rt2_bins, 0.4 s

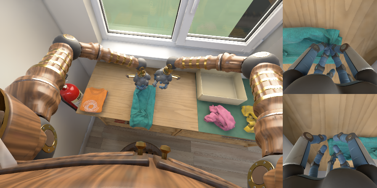R 687 -42 899, 4 21 -98, -70 70 12, 37, tips 0 -29 179, 28 0 179, 0 28 179, -29 0 179. L 650 83 874, 1 -6 -100, 69 73 -4, 0, tips 0 12 179, 13 -1 180, 1 -8 182, -9 1 180. Base. Camera 104 10 1789, 46 7 -88, 15 -99 0

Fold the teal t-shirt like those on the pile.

0 128 128 128 128 128 128 206 128 128 128 128 128 128 128 128 128 128 128 128 142 128 136 127 132 159 255 128 128 128 128 128 128 128 128 128 128 128 128 128 128 128
